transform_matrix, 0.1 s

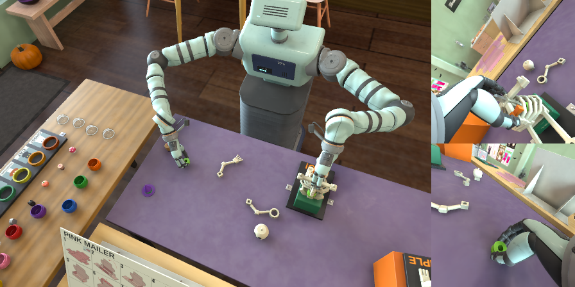R 606 -218 22, -14 31 -94, 92 39 -1, 23, tips 13 23 105, 18 57 105, 3 59 107. L 590 296 200, 0 6 -100, -100 2 1, 46, tips 13 -7 105, 19 -65 106, 3 -66 106. Base. Camera 1125 230 1098, -49 -28 -82, -40 91 -7
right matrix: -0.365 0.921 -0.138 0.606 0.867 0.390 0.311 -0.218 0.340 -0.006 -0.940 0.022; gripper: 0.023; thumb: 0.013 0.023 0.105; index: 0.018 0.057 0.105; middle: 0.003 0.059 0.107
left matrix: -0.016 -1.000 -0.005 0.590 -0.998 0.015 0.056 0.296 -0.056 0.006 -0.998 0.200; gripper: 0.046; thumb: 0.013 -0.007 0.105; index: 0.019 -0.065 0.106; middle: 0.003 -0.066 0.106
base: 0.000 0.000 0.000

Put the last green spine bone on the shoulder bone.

right matrix: -0.368 0.919 -0.140 0.600 0.864 0.394 0.314 -0.198 0.344 -0.005 -0.939 0.044; gripper: 0.009; thumb: 0.012 0.025 0.104; index: 0.018 0.056 0.106; middle: 0.003 0.056 0.106
left matrix: -0.015 -1.000 -0.004 0.589 -0.998 0.015 0.056 0.297 -0.056 0.005 -0.998 0.201; gripper: 0.047; thumb: 0.013 -0.006 0.105; index: 0.019 -0.067 0.106; middle: 0.003 -0.067 0.106
